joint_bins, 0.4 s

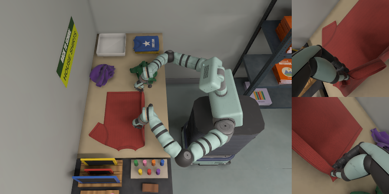R joints 87 52 -43 98 105 -122 97, 613 -150 851, -25 0 -97, 97 0 -25, 0, tips 13 30 105, 18 42 105, 5 43 105. L joints 113 64 -71 95 117 -103 90, 612 158 919, -25 0 -97, -97 0 25, 0, tips 11 -31 105, 18 -40 105, 3 -40 106. Torso joints 92. Base. Camera 564 677 2129, 1 -52 -86, -100 0 -1

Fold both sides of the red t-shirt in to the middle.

129 127 129 124 129 129 125 0 128 128 128 128 128 128 128 128 128 128 124 128 119 129 127 123 0 128 128 128 128 128 128 128 128 128 128 128 128 128
